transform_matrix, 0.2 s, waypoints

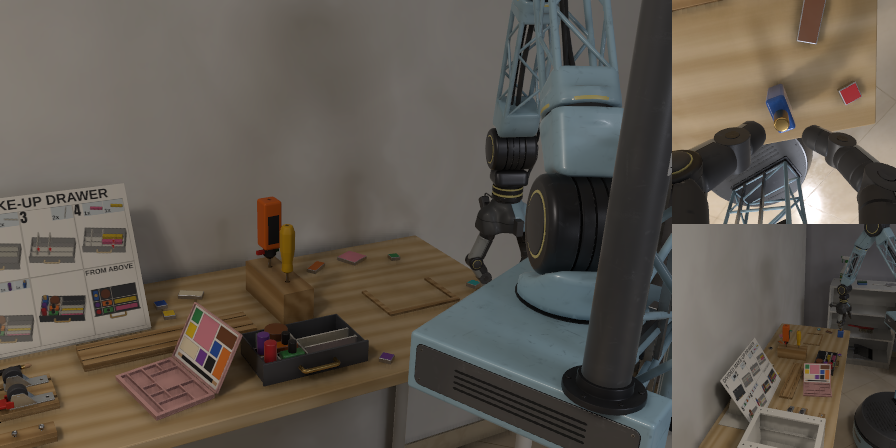R 360 -393 108, -2 -3 -100, -60 -80 4, 31, tips 0 -28 176, 30 124 157, 0 26 178, -30 124 157. Base. Camera -289 972 782, 58 -73 -36, -78 -63 3
matrix: 0.801 -0.598 -0.022 0.360 -0.598 -0.801 -0.029 -0.393 0.000 0.037 -0.999 0.108; gripper: 0.031; thumb: 0.000 -0.028 0.176; index: 0.030 0.124 0.157; middle: 0.000 0.026 0.178; ring: -0.030 0.124 0.157
base: 0.000 0.000 0.000

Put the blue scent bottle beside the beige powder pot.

matrix: 0.802 -0.598 -0.021 0.362 -0.598 -0.801 -0.031 -0.393 0.002 0.037 -0.999 0.092; gripper: 0.024; thumb: 0.000 -0.023 0.176; index: 0.030 0.124 0.158; middle: 0.000 0.020 0.178
